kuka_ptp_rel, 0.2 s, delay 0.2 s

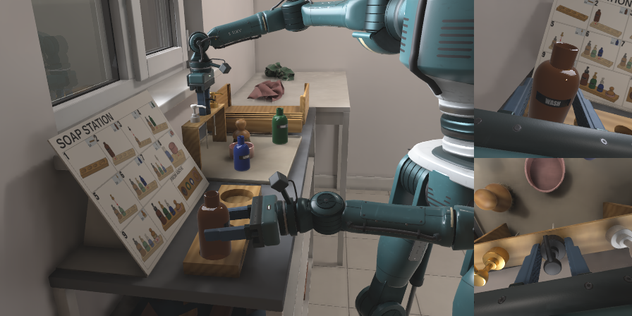R joints 95 80 -109 66 -84 78 -161, 398 -627 993, -1 0 -100, 56 83 -1, 36. L joints 15 6 -42 82 128 17 68, 560 -32 923, 90 -43 -12, -43 -90 1, 58. Torso joints 491. Base. Camera 749 650 1315, -31 -88 -35, -94 35 -5

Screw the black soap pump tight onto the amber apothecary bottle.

R: PTP_REL {A1 1.07, A2 0.45, A3 0.68, A4 0.54, A5 -0.72, A6 1.56, A7 0.22}
R: GRIP(25.5)
L: GRIP(48.6)
